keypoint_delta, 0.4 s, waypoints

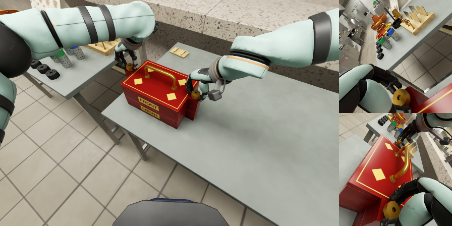R 83 335 298, 2 100 -1, -61 1 79, 32, tips 12 17 104, 20 62 105, 6 61 105. L -161 335 448, 1 100 0, 92 -1 -39, 31, tips 13 -17 105, 20 -61 106, 5 -61 106. Base. Camera 472, -1 83 56, 100 1 0

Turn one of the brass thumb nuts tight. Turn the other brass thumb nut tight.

R502499502479500503512499498t500507500i500493500m500499500 L501500500474500501523500497t499497499i499510500m500503499 B500500500
